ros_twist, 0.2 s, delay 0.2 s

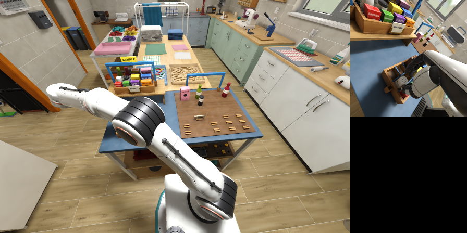R 517 442 126, 1 -1 -100, 48 -88 1, 41, tips 21 35 177, 33 98 178, 9 98 178, -14 58 93, -30 56 85. Base. Camera 18 150 686, 64 -7 -76, -11 -99 0

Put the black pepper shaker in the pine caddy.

twist: {linear: {x: 0.003, y: -0.014, z: 0.022}, angular: {x: 0.00, y: 0.00, z: 0.00}}
gripper: {position: 0.041}
thumb: {thumb_x: 0.000, thumb_y: -0.005, thumb_z: 0.000}
index: {index_x: 0.000, index_y: 0.000, index_z: 0.000}
middle: {middle_x: 0.000, middle_y: 0.000, middle_z: 0.000}
ring: {ring_x: 0.000, ring_y: 0.000, ring_z: 0.000}
little: {little_x: 0.000, little_y: 0.000, little_z: 0.000}
cmd_vel: {linear: {x: 0.000, y: 0.000}, angular: {z: 0.00}}
